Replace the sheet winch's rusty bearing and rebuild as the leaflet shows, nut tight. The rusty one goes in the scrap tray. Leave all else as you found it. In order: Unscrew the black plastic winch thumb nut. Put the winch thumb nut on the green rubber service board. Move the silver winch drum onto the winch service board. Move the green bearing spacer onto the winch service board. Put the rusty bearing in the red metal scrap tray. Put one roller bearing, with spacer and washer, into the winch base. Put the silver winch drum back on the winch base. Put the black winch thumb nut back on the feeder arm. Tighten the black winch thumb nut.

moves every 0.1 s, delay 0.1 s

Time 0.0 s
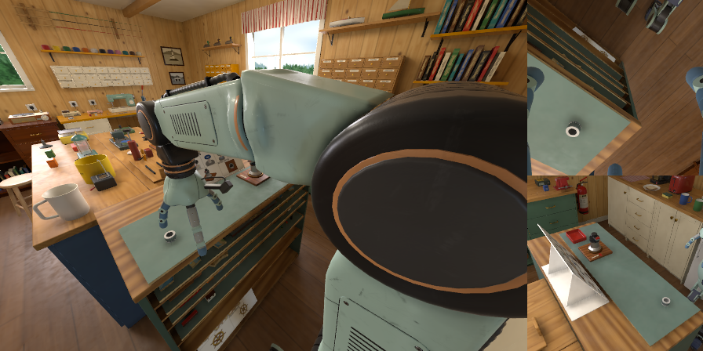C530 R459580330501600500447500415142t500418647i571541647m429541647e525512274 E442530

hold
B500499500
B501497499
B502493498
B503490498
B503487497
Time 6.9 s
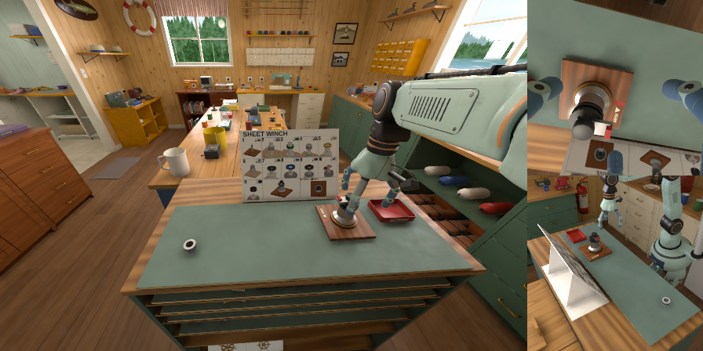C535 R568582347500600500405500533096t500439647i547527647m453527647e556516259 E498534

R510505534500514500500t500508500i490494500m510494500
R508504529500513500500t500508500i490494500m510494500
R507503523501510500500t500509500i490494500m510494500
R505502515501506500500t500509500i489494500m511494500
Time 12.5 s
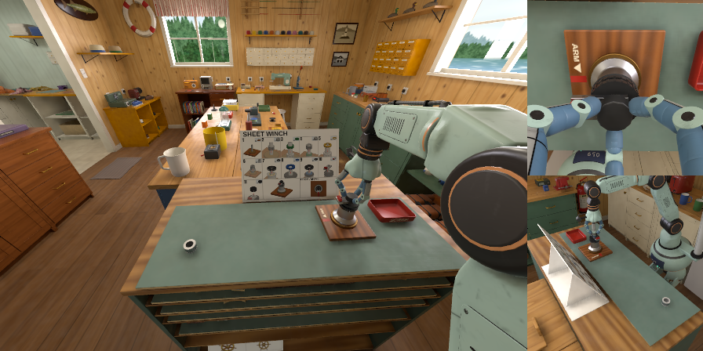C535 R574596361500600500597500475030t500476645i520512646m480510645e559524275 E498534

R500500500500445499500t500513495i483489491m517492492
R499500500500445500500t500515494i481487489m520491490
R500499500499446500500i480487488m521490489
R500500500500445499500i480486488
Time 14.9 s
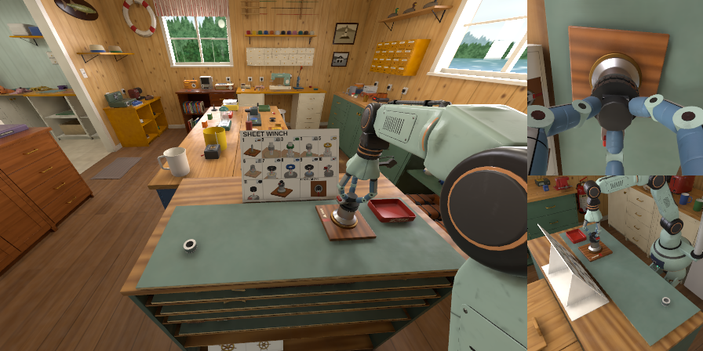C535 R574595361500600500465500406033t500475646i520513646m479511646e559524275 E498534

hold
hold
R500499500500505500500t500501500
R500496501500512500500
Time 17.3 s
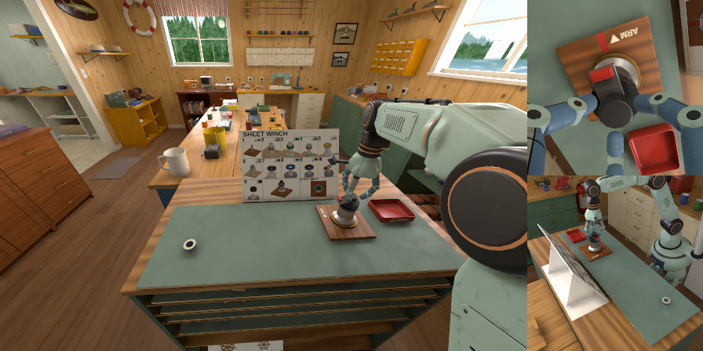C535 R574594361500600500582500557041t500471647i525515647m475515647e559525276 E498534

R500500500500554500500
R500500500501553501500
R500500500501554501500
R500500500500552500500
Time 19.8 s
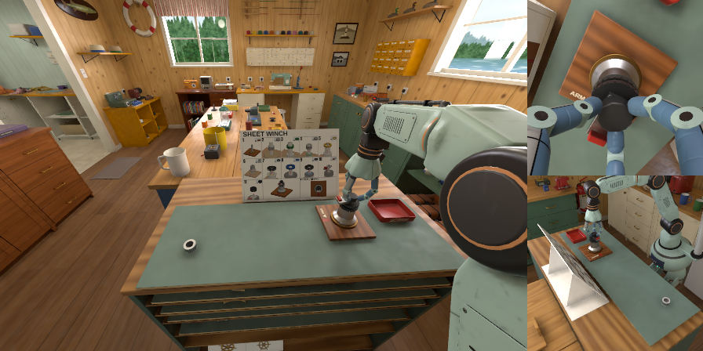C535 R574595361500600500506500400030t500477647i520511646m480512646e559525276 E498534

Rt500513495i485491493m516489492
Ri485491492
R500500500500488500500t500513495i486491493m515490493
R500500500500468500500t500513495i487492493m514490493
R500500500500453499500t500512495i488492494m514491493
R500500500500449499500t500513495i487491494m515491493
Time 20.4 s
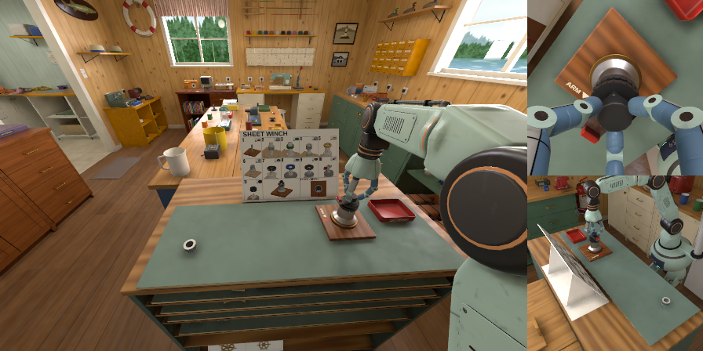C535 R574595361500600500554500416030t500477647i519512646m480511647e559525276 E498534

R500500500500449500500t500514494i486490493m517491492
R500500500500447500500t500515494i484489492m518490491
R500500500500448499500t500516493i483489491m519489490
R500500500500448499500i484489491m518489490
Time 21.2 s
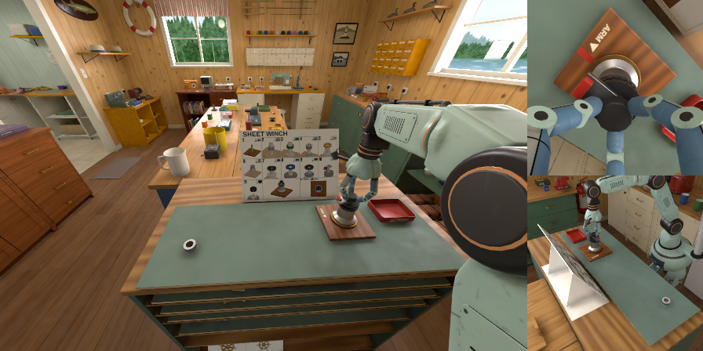C535 R574595362500600500585500553029t500477647i520512646m480512646e559524275 E498534

R500500500499447499500
R501500500499448499500
R500500500500447500500
R500500499500448500500
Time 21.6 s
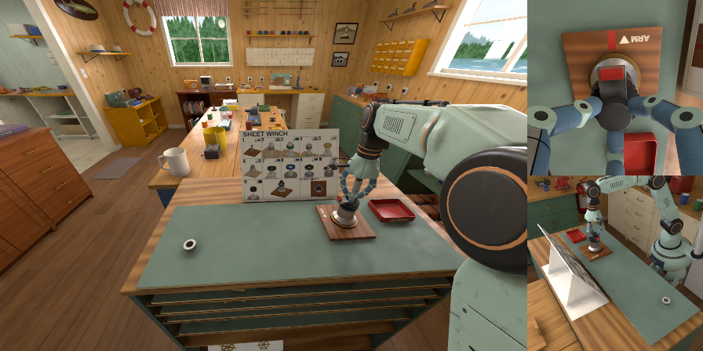C535 R574595362500600500531500595029t500477647i520511646m480512646e559525276 E498534

R501500500500449499500
R500500500500448499500
R500500500500448499500
R501500500500448499500
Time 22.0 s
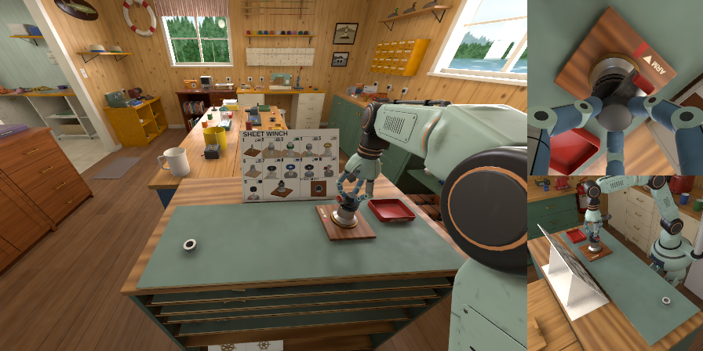C535 R574595361500600500447500585029t500477647i520512646m480512646e559525275 E498534

R500500500500447499500
R500501500500448500500
R500501500499448500500
R501500500500448499500
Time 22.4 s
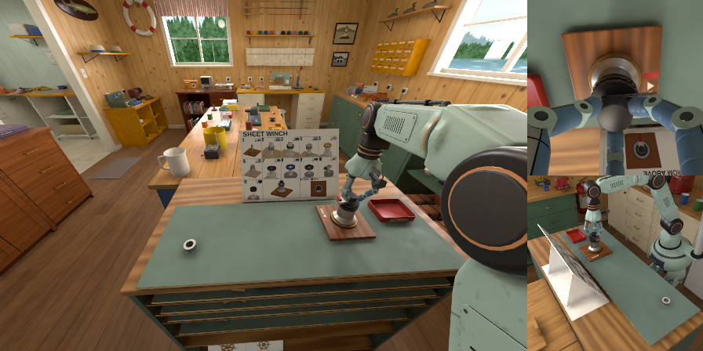C535 R574595361500600500406500533029t500477647i519512646m480512646e559525276 E498534

R500500500500447499500
R500500500500447499500
R500501500500449500500i485488491m517489491
R500501500500449500500
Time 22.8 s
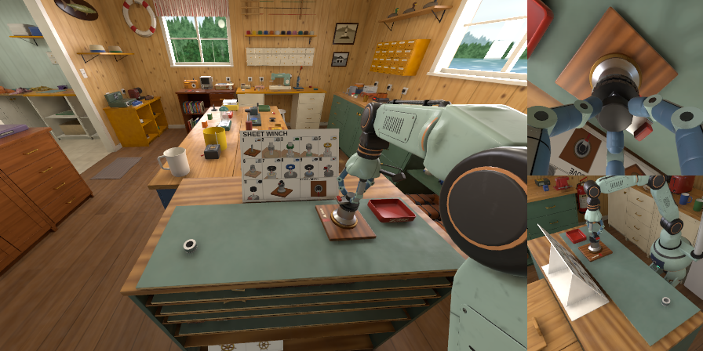C535 R574595361500600500410500457029t500477647i520512646m480512646e559525276 E498534

R500500500500447499500
R500500500500447499500
R500501500500460500500t500508497i492494496m509494496
R500501500500481500500t500501500i499500500m500500501
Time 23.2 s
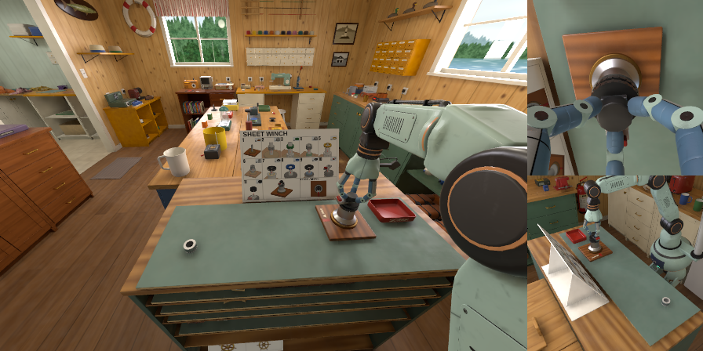C535 R574595361500600500460500408030t500477647i520511646m480512646e559525276 E498534

R500500500500495500500t500498500i502501500m498501500
Rt500496500i503502500m497502500
Rt500496499i504502499m497502499
Ri503501500
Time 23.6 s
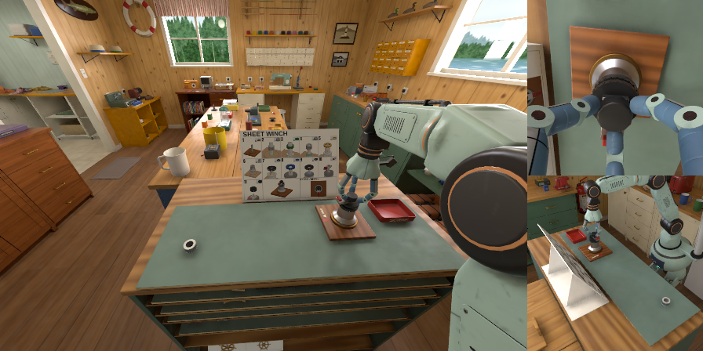C535 R574595361500600500465500406037t500473647i522513646m477513647e559525276 E498534

Rt500498500
Rm499501500
R500499500500504500500
R500497500500512500500
R500497500500525500500
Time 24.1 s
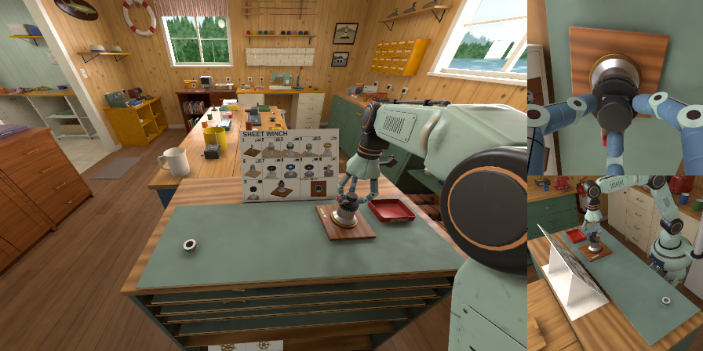C535 R574595361500600500457500410041t500471647i524514646m475514646e559525275 E498534

R500498500500540500500i501501501
R500500500500550501500
R500500500500552501500
R500500500500552500500
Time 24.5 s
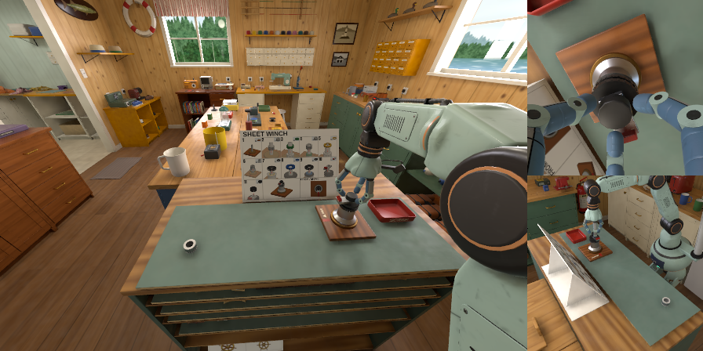C535 R574594361500600500415500448042t500471647i525515647m475514646e559524275 E498534

R500500500500553500500
R500500500500553501500
R500500500500552501500
R500500500500553500500
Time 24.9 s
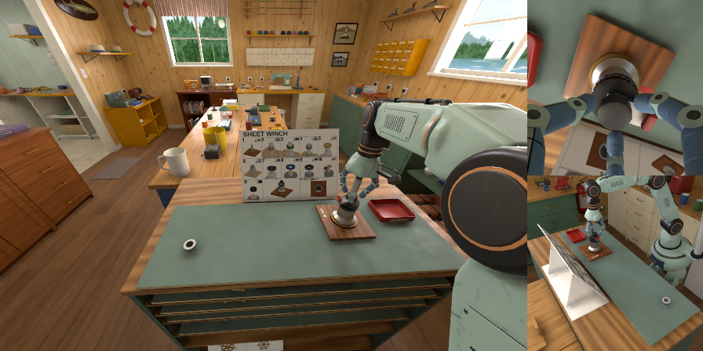C535 R574594361500600500406500534042t500471647i526515647m475514646e559525275 E498534

R500500500500553500500
R500500500500552501500
R500500500500552501500
R500500500500554500500
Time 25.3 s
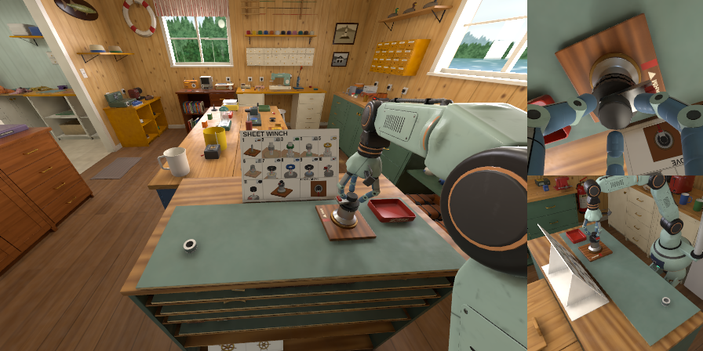C535 R574594361500600500458500591042t500471647i526515647m475514646e559525275 E498534

R500500500500554500500
R500500500501552501500
R501500500501553501500
R500500500500554500500
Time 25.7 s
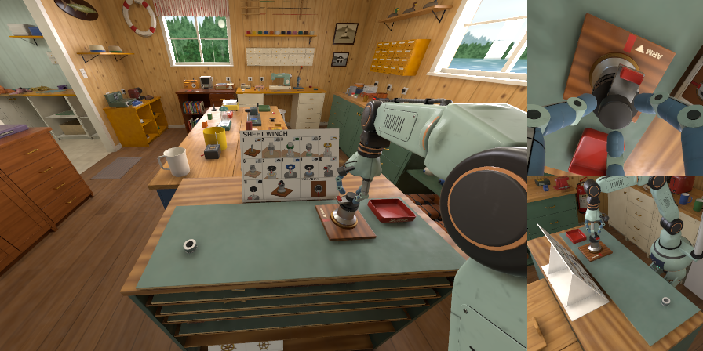C535 R574594361500600500536500593042t500471647i526515647m475514646e559524275 E498534

R500500500500554500500
R500500500500553501500
R500500500500552501500
R500500500500553501500
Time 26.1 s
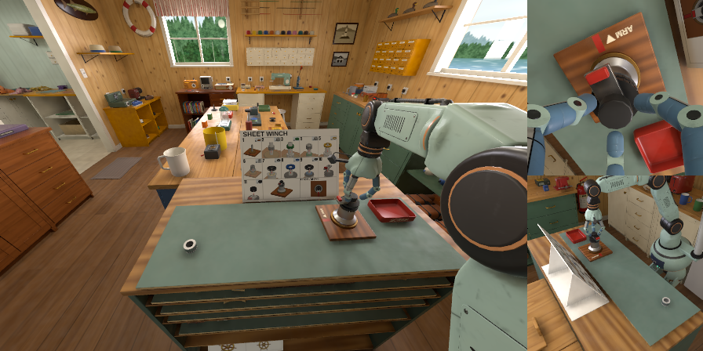C535 R574594361500600500587500549042t500471647i526515647m475514646e559525276 E498534

R500500500500554500500
R500500500500552500500
R500500500501553500500
R500500500501553500500
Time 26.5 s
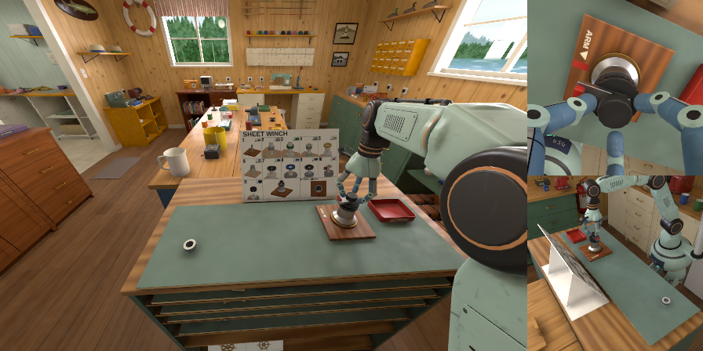C535 R574594361500600500593500462042t500471647i526515647m475514646e559524275 E498534

R500500500500553501500
R500500500500554501500
R500500500500554500500
R500501500500545500500
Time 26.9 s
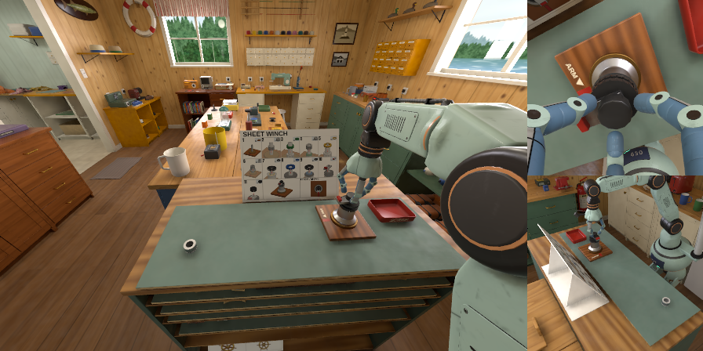C535 R574594361500600500538500407042t500471647i526515647m475514646e559524275 E498534

R500502500500532500500
R500503500500518500500
R500502500500508500500
R500500500
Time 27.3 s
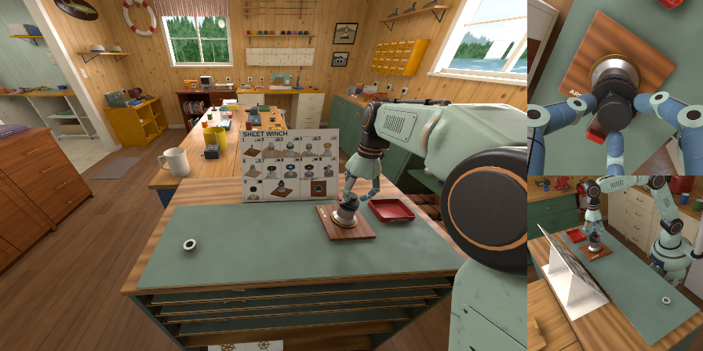C535 R574595361500600500507500400042t500471647i526515647m475514646e559525276 E498534

hold
Rt500506500i495497500m508495501
hold
Rt500506500i495497500m504497500
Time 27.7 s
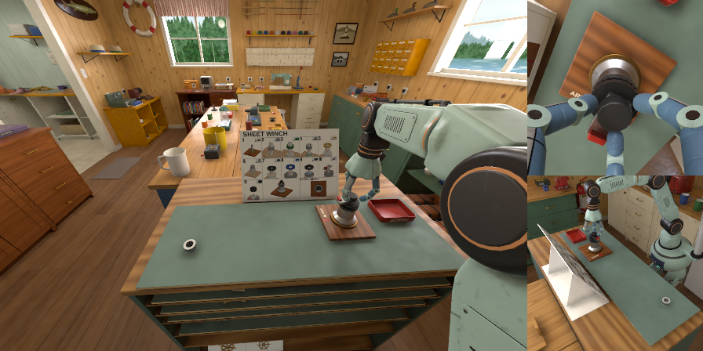C535 R574595361500600500506500400034t500475647i523513647m479512648e559525276 E498534

Rt500501500i495497500m501500499
R500501500t500503499i498499499m505497498
Rt500508497i492495496m512493495
Rt500512495i487493493m517490492
Rt500512495m516490493
hold
R500500500500488500500
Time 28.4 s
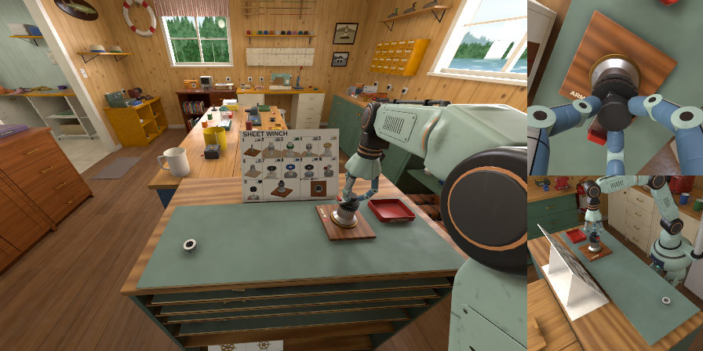C535 R574595361500600500506500400030t500476647i520512646m480512647e559525276 E498534

R500500500500467500500m515490493
R500500500500453500500
R500500500500449499500t500512495i488491494m516491492
R500500500500448499500t500513495i486490493m518490491
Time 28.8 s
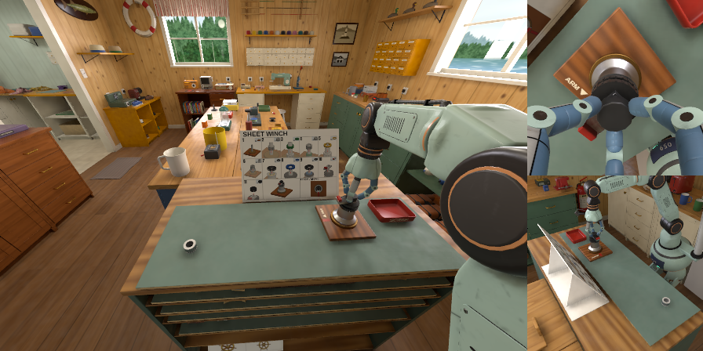C535 R574595361500600500554500416030t500476647i519512646m480511647e559525275 E498534

R500500500500448500500t500515494i484489492m520489490
R500500500500448500500i483489491m521489489
R500500500500447499500
R500500500500448499500
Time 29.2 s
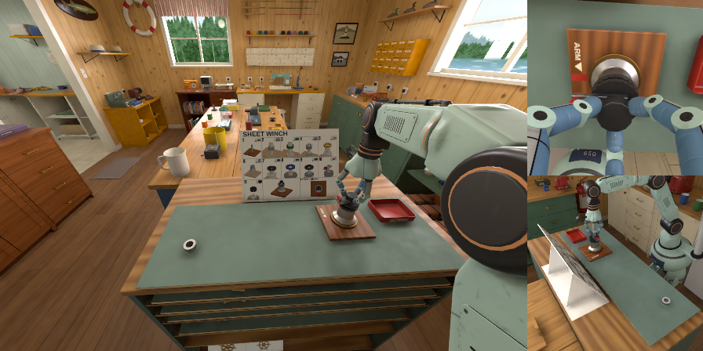C535 R574595361500600500598500479029t500476647i520512646m480511647e559524275 E498534

R500500500500449500500
R500500500499448500500
R500500500500448499500
R500500500500448499500
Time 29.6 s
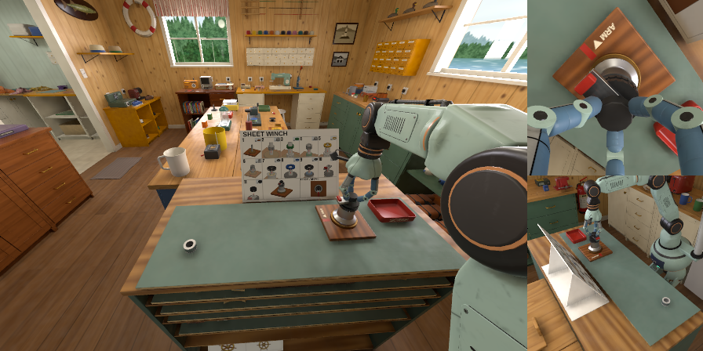C535 R574595361500600500584500554029t500477647i520512646m480511647e559525275 E498534

R500500500500448499500
R500500500500449500500
R500500500500448500500
R500500500500448499500
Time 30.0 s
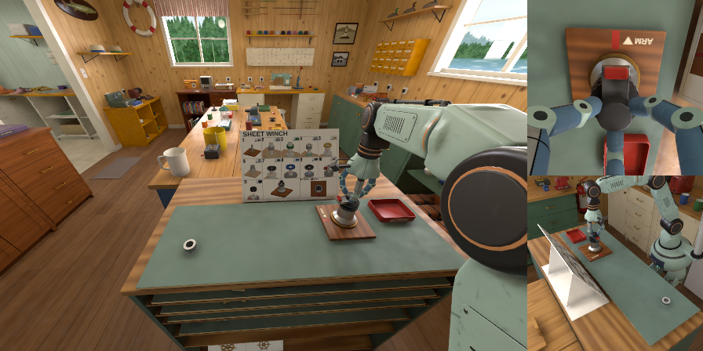C535 R574595362500600500513500599029t500477647i520512646m481511647e559525275 E498534

R500500500500448499500
R500500499499447499500
R500500499499448499500i484488491m520489490
R500500500500449500500
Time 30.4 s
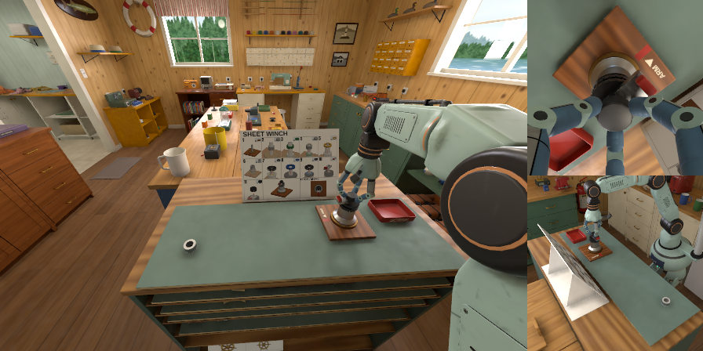C535 R574595361500600500447500585029t500477647i519512646m480511647e559525276 E498534

R500500500500449500500
R500500499500447499500
R500500499500447499500
R500500500500448500500
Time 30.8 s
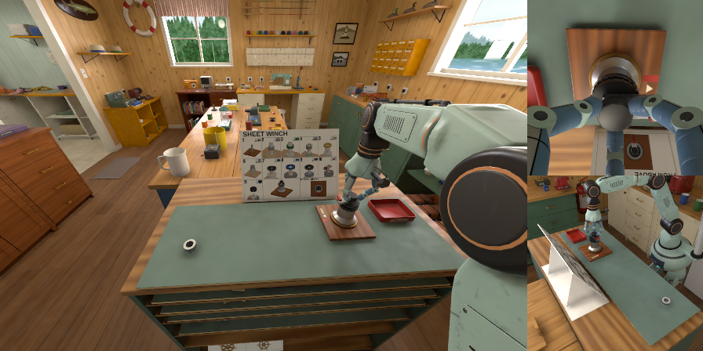C535 R574595361500600500401500513029t500477647i520512646m480511647e559524275 E498534

R500500500500448500500
R500501500500448499500
R500501500500448499500
R501500500500448499500
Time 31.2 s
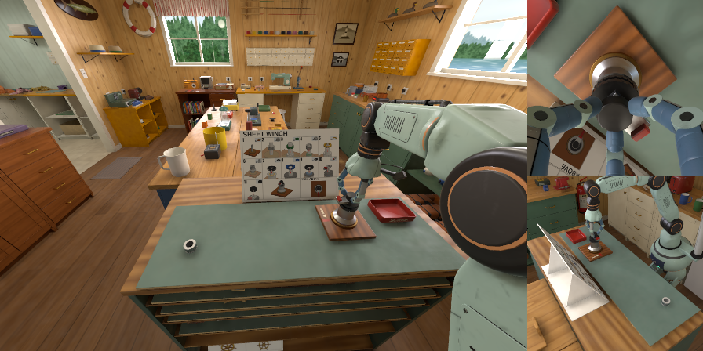C535 R574595362500600500415500448029t500477647i520512646m480511647e559525276 E498534

R501500500500448500500
R500500500500460500500t500508497i492494496m511494495
R500500500500480500500t500499500i499500500m501500500
Rt500498500i502501500m498501500
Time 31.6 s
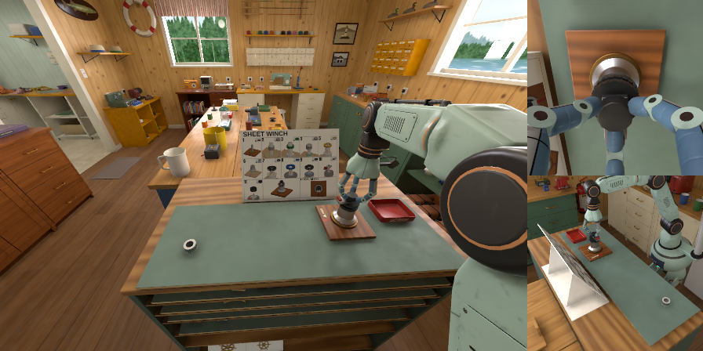C535 R574595361500600500464500407031t500476647i520512646m480512647e559525276 E498534

Rt500496500i503502500m497502500
Rt500495500i505502500m494503500
Rm495503499
Rt500498500i502501500m497502499
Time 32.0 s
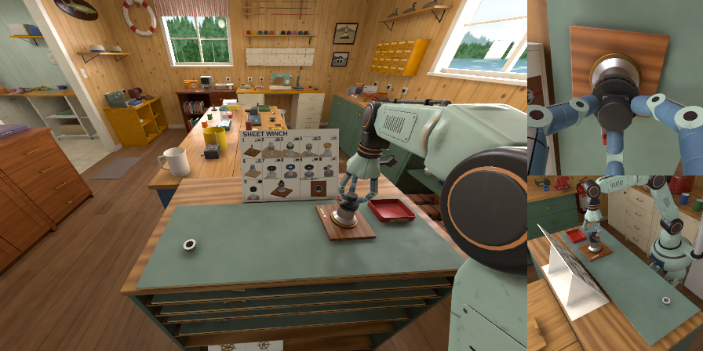C535 R574595361500600500465500406040t500471647i524514646m476514647e559525276 E498534

Ri501500500m500500499
R500500500500504500500t500501500
R501498500500512500500
R501498500500525500500
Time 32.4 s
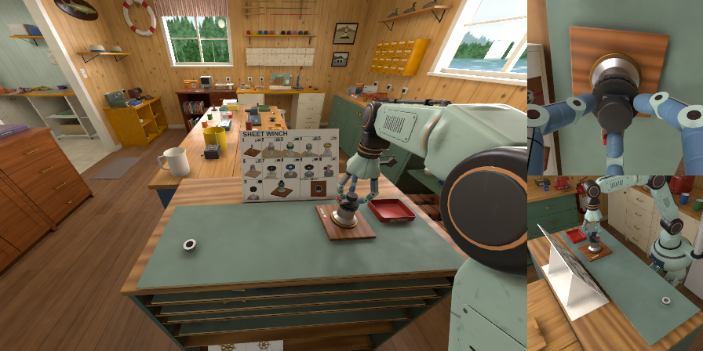C535 R574595361500600500460500408042t500471647i525515646m474515646e559525276 E498534

R500499500500541500500
R499500500500551500500
R500500500500552500500
R500500500500552501500
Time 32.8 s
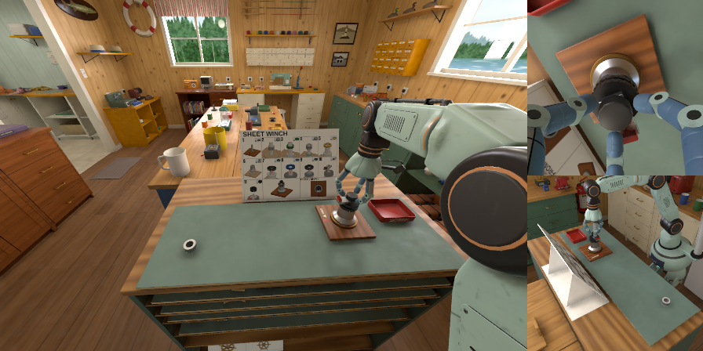C535 R574594361500600500414500449042t500471647i525515646m475514646e559525275 E498534

R500500500500553501500
R500500500500554500500
R500500500500554500500
R500500500500554501500
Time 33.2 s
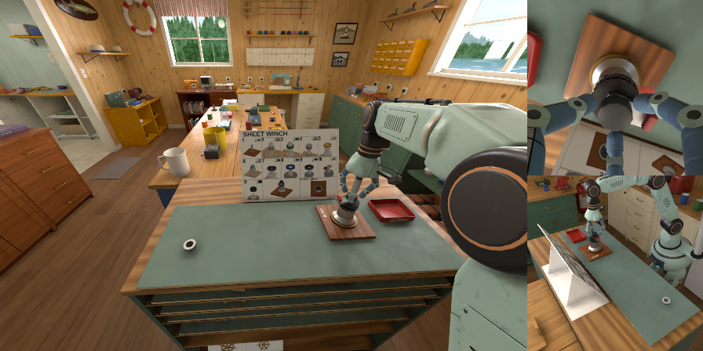C535 R574594361500600500403501526042t500471647i525515646m475514646e559525276 E498534

R500500500500553501500
R500500500500553500500
R500500500500554500500
R500500500501553501500
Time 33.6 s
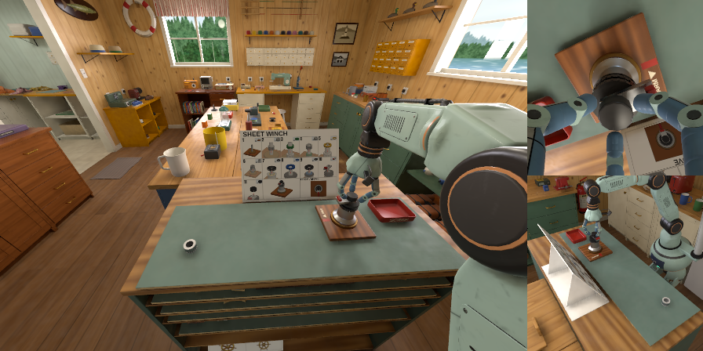C535 R574594361500600500461500592042t500471647i525515646m475514646e559525276 E498534

R500500500501553501500
R500500500500552500500
R500500500500554500500
R500500500500553501500
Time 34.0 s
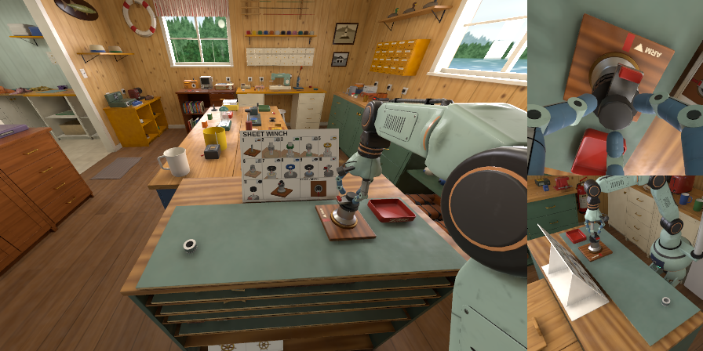C535 R574594361501600500529500596042t500471647i525515647m475514646e559524275 E498534

R500500500500552501500
R500500500500553501500
R500500500500554500500
R500500500500554500500
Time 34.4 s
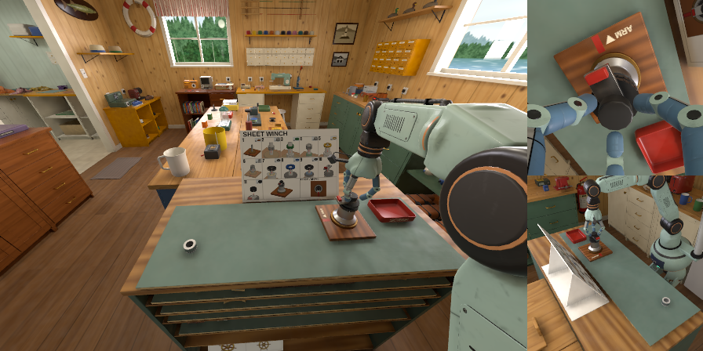C535 R574594361500600500593500537042t500471647i525515647m475514646e559525276 E498534

R500500500501553500500
R500500500501553500500
R500500500500554501500
R500500500500554501500
